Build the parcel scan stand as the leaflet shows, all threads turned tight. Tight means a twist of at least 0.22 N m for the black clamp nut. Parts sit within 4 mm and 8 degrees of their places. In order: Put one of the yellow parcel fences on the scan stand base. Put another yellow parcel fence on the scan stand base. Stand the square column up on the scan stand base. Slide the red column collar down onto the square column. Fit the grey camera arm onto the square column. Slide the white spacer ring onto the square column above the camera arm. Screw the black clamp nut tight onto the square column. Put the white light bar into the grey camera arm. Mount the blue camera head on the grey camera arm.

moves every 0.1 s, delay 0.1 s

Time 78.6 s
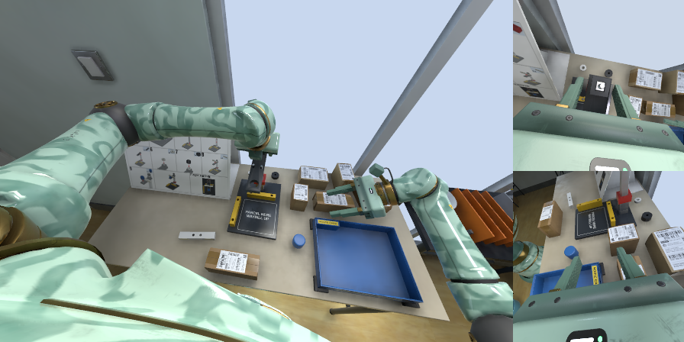C549 R557617319419557511514501599065e600593241 L503595353510584553598500483054e426552330 E522549

L497474493498494500500
L497479495496489499500
L497485498494484499500
L497490500493482499500
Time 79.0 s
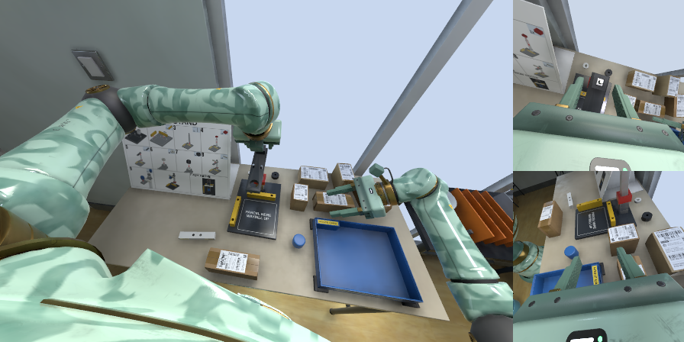C549 R557617319419557511514501599065e600593241 L502586351506585552600498491054e427545331 E522549

L497492502493482499500
L497493502492481498500
L497493501492481498500e509488501
L497493501493482498500
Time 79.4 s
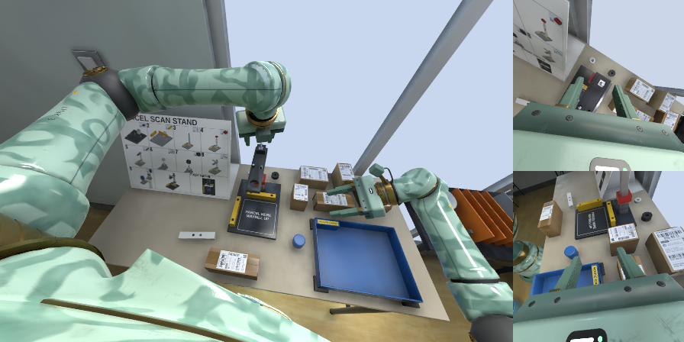C549 R557617319419557511514501599065e600594241 L501582352494591541598496521054e431538332 E522549

L498492501493482499500
L498493500493482499500
L498492501493481498500
L498494501494481498500
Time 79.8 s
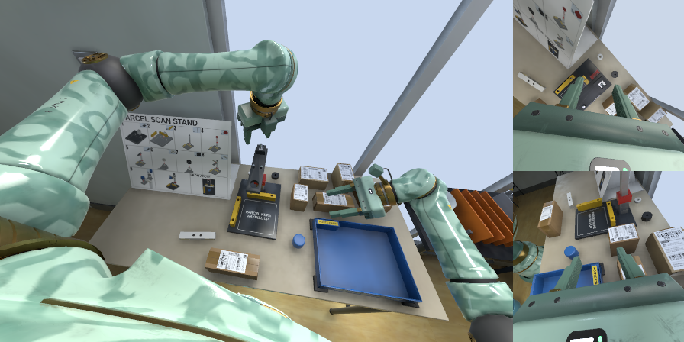C549 R557617319419557511514501599065e600594241 L500580353487595529589498546054e435533333 E522549

L498495502495481498500
L498496503496481497500
L499498504497481497500
L499499505498481497500
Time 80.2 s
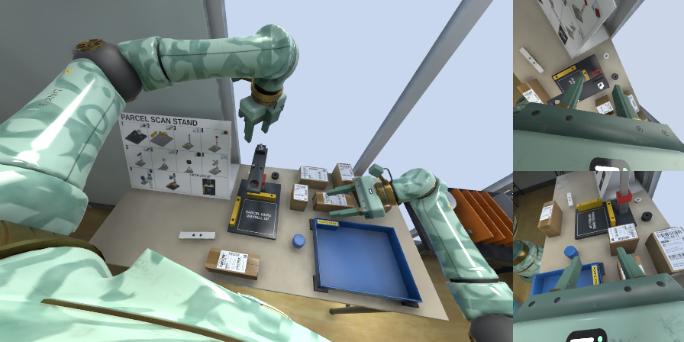C549 R557617319419557511514501599065e600594241 L499578354484597518572499569054e436528332 E522549

L499499505499481497500
L499500504499480497500
L499500504499480497500
L499500505499481496500
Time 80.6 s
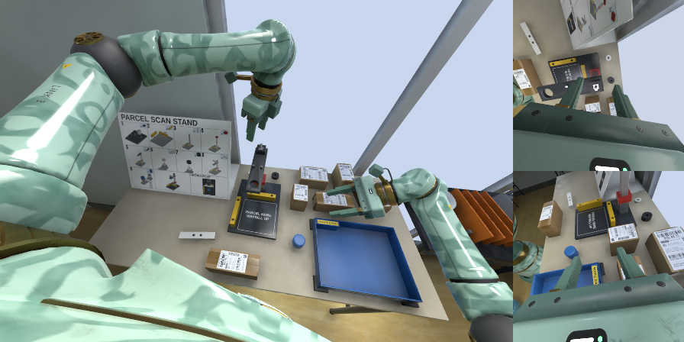C549 R557617319419557511514501599065e600594241 L499578356484598512553498585054e437526332 E522549

L499499505499481496500
L499499505499481497500
L499499505499480497500
L499500505499480497500
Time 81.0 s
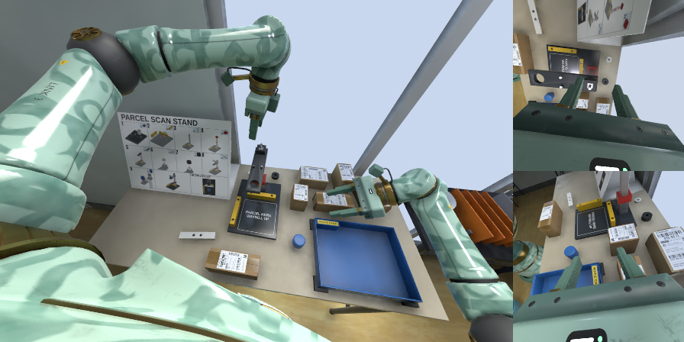C549 R557617319419557511514501599065e600594241 L499578358486599507527497596054e437524332 E522549

L499500505498480496500
L499500505498481496500
L500500505499481497500
L500500505500481497500
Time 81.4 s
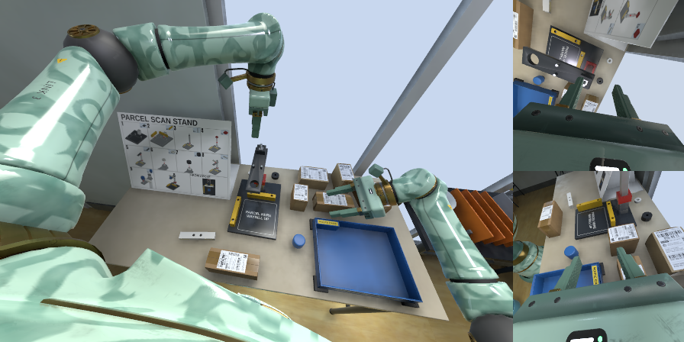C549 R557617319419557511514501599065e600594241 L498579360490599501498499600054e437524332 E522549

L500502505500480497500
L499504506500480498500
L499506507500480498500
L499507507501481498497
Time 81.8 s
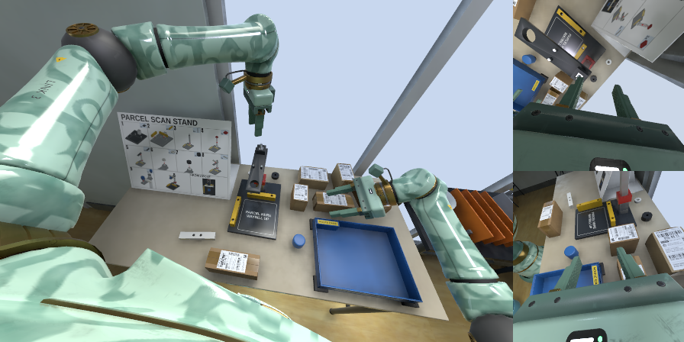C549 R557617319419557511514501599065e600594241 L498580363494600498470500595054e437523332 E522549

L499507507501480499500
L499507507501480499500
L499507507501481499500
L499507507501481499500
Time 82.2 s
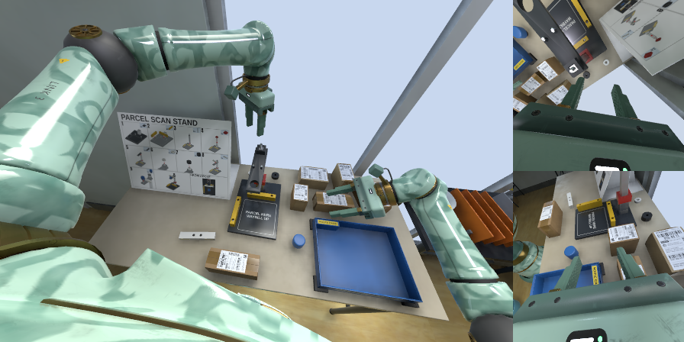C549 R557617319419557511514501599065e600594241 L498583366496600498441499581051e437524332 E522549

L499507507501480498500
L499507507501480498497
L499508507501480499500
L499512507501482499500
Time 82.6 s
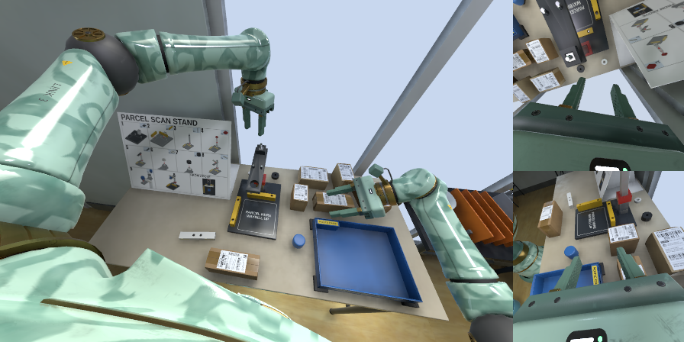C549 R557617319419557511514501599065e600594241 L497586369499600499423500564048e437525332 E522549

L500525505501487499500
L501538504501492499500
L501546503
L501547502
